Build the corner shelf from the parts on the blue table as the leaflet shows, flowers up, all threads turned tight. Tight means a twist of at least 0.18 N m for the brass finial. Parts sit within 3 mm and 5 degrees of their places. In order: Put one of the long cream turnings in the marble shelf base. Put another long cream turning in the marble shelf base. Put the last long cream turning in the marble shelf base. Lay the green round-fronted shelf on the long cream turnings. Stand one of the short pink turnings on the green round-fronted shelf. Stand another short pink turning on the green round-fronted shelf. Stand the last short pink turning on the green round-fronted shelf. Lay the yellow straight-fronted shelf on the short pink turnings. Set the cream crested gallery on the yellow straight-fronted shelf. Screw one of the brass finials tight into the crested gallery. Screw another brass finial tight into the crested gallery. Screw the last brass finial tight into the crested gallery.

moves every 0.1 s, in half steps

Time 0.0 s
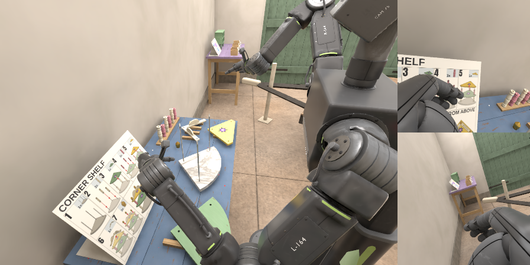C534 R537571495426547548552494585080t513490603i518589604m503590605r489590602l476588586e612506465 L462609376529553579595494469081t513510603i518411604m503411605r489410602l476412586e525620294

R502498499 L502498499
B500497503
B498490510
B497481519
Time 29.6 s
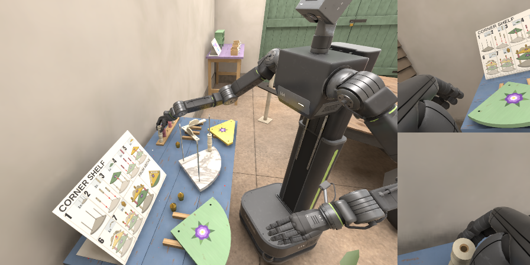C534 R434658497458585468439500579017t512522604i520550605m506554605r492533551l482533546e538615518 L556639330456587523587535535081t513510603i518411604m503410605r489410602l476412586e665613354

Rr500501498l501501498
hold
hold
R501498502
Rr500501499l500501499
hold
R501498502
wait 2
R503480501
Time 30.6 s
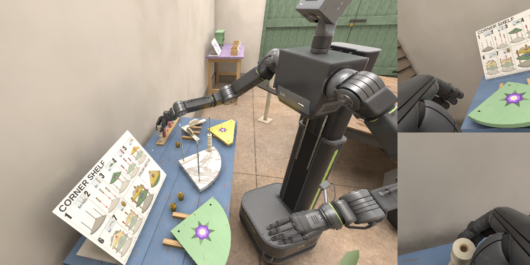C534 R433658497458585468439500579017t512522604i520550605m506554605r492535549l482535544e538615518 L556639330456587523587535535081t513510603i518411604m503410605r489410602l476412586e665613354

R504458500
R509428497498494501500
R518406491498488501500
R539394484500476500500
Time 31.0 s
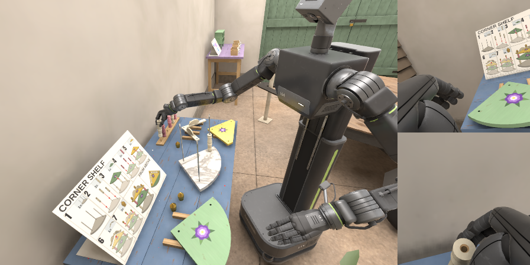C534 R435646496459585466436500577017t512522604i520550605m506554605r492535549l482535544e539614521 L556639330456587523587535535081t513510603i518411604m503410605r489410602l476412586e665613354

R559394474500464500500e521484569
R571396467500456500500e524478576
R576398463500452500500
R577400461499450498500
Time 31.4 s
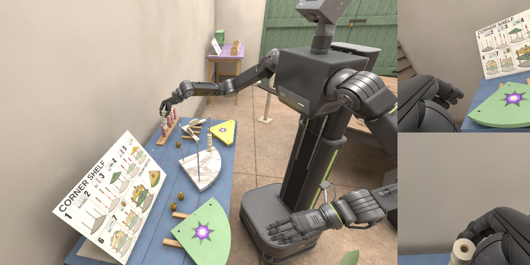C534 R447628491468585458419499559017t512522604i520550605m506554605r492535549l482535544e542611533 L556639330456587523587535535081t513510603i518411604m503410605r489410602l476412586e665613354

R577402459499450498500
R573404454499450498500e502452551
R568406447499450498500e492440548
R561410441499450498500e483430540
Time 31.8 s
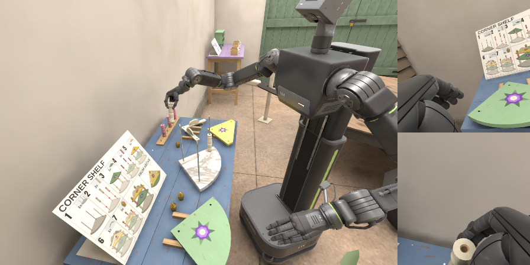C534 R459612482481585451406499534017t512522604i520550605m506554605r492535549l482535544e543603542 L556639330456587523587535535081t513510603i518411604m503410605r489410602l476412586e665613354

R555414435499450498500e476430526
R547420425499450498500e469436507
R541426415499450498500e460442489
R530430403497450499500e451446471
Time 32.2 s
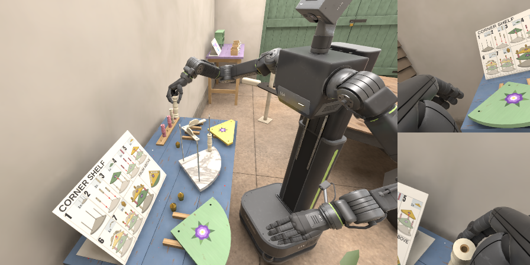C534 R467599469496585448400500506017t512522604i520550605m506554605r492535549l482535544e538592544 L556639330456587523587535535081t513510603i518411604m503410605r489410602l476412586e665613353

R523436394497450499500t502508498i499496499r500501499e443454451
R517440389497452499500e444460440
R514444393497454499500e445460433
R512454410498462501500e454464440
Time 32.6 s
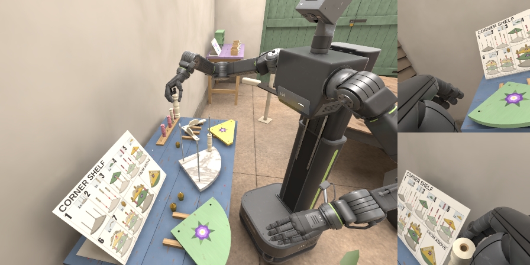C534 R470590450512585449402501479017t513522604i520550606m506554605r492536548l482535543e529585536 L556639330456587523587535535081t513510603i518411604m503410605r489410602l476412586e665613354

R509464433498472501500e468472454
R507478461e481482473
hold
R503496497500498500500 L501498502
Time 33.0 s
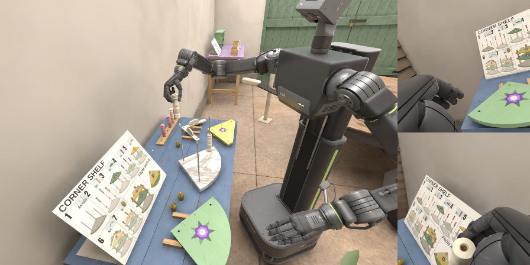C534 R471586444516585450405500470017t513522604i520550606m506554605r492536548l482535543e525582530 L556639330456587523587535535081t513510603i518411604m503410605r489410602l476412586e665613354

hold
hold
hold
R507512502503500503500
R511524502506500504500
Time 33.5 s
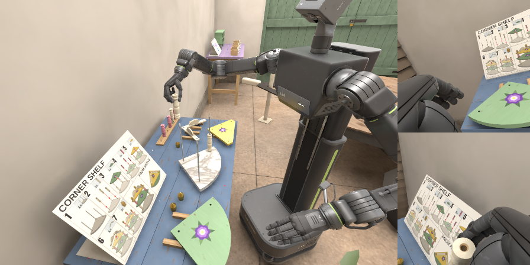C534 R471587444516585450405500469017t513522604i520550606m506554605r492536548l482535543e525581530 L556639330456587523587535535081t513510603i518411604m503410605r489410602l476412586e665613353

R511532502508500504500
R509532501
R507530502504500500500
R504528500
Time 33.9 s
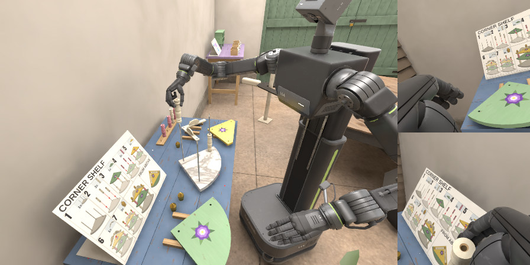C534 R472593444515587454405500470017t513522604i520550606m506554605r492536548l482535543e526583531 L556639330456587523587535535081t513510603i518411604m503410605r489410602l476412586e665613353

R503526501
R501524502
R501516502t500508498i500496499
hold
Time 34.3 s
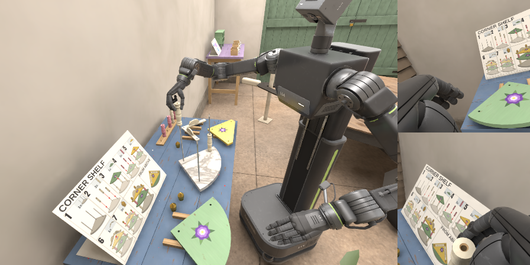C534 R472597444515588454405500469017t513522604i520550606m506554605r492536548l482535543e527585531 L556639330456587523587535535081t513510603i518411604m503410605r489410602l476412586e665613353

hold
R503500501
hold
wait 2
R503514501
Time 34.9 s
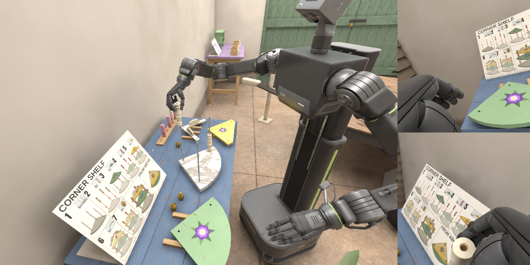C534 R472597444515588454405500470017t513522604i521550606m506554605r492536548l482535543e527585531 L556639330456587523587535535081t513510603i518411604m503410605r489410602l476412586e665613353

R503534501
R501564502
R501588504
R501608504
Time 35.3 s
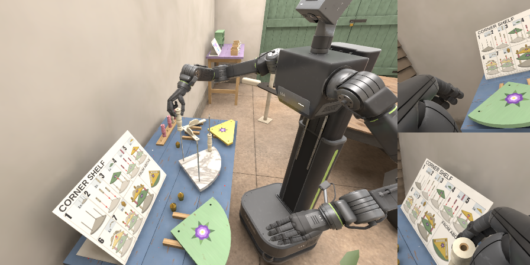C534 R472606444515588454405500469017t513522604i521550606m506554605r492536548l482535543e529589532 L556639330456587523587535535081t513510603i518411604m503410605r489410602l476412586e665613353

R503618503
R503624501e522544502
R503626501e520542497
R503626501
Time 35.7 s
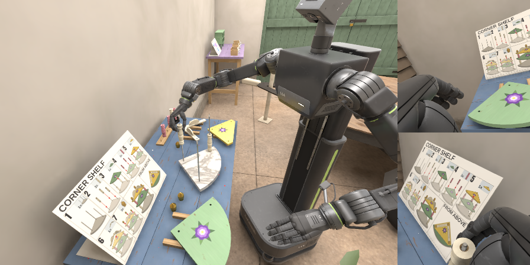C534 R472627444515587454405500469017t513522604i521550606m506554605r492536548l482535543e532597533 L556639330456587523587535535081t513510603i518411604m503410605r489410602l476412586e665613353

R503624501
R503612501
R503596501
R503572501
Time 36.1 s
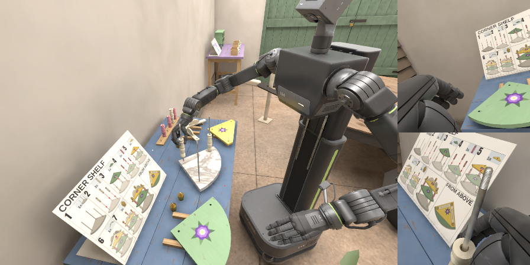C534 R472647444515587454405500469017t513522604i521550606m506554605r492536548l482535543e535604530 L556639330456587523587535535081t513510603i518411604m503410605r489410602l476412586e665613353

R503550503t500506499i499498499m499497499
R503526501t500502500i500499500m500499500
Rt500499500i500501500m500501500
R501502502t500499500i500501500
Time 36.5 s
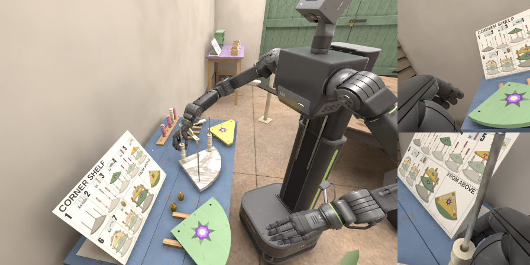C534 R472653444515587454405500470019t512521604i521551606m505554605r492536548l482535543e536606529 L556639330456587523587535535081t513510603i518411604m503410605r489410602l476412586e665613353

Rt500498500i500502500m500502500
Rt500498500i500503500m500503500
Rt500495500i500507500m500506500r500500501l500500501
Rt500490500i500515500m500510500l500498502
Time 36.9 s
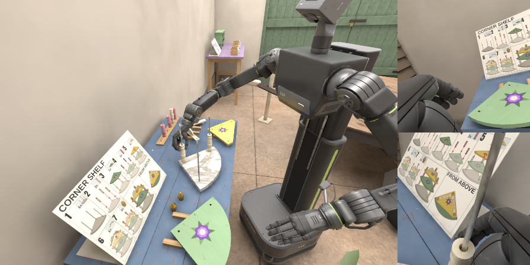C534 R472654444515588454405500470025t512518604i521554606m505558605r492536548l482535544e536607529 L556639330456587523587535535081t513510603i518411604m503410605r489410602l476412586e665613353

Rt500493500r500498505l500498505
Rt500497500i499508499l500499504
Rm500502500r500500503
Rr500500503l500500501
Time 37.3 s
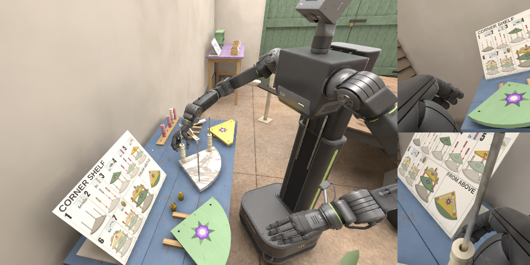C534 R472653444515588454405500470042t512512604i520566605m505566605r492534552l482533548e536607529 L556639330456587523587535535081t513510603i518411604m503410605r489410602l476412586e665613353

Rr500500502l500500501
Rl500500501
Rr500500501l500500501
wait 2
R499482509
R494464519
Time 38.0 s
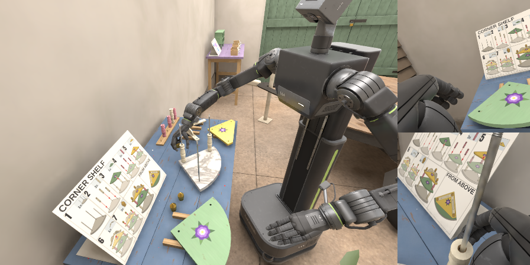C534 R472652445515588454405500470041t512512604i520566605m505566605r492534555l482533549e536606529 L556639330456587523587535535081t513510603i518411604m503410605r489410602l476412586e665613353

R489440540500502500500
R485428559500506500500
R481438588498516501500
R477458611498528501500e526462571
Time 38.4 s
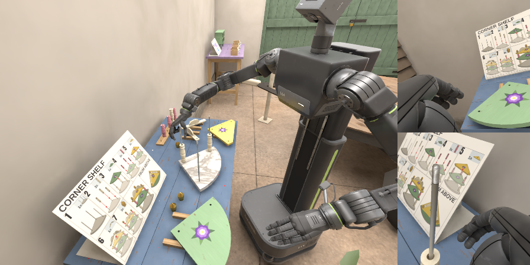C534 R469642455511587453403499475041t512512604i520566605m505566605r492534555l482533549e537601536 L556639330456587523587535535081t513510603i518411604m503410605r489410602l476412586e665613353

R476480626498536501500e535466572
R476492632498542501500e540468568
R475498635498544501500
R475500635498544501500
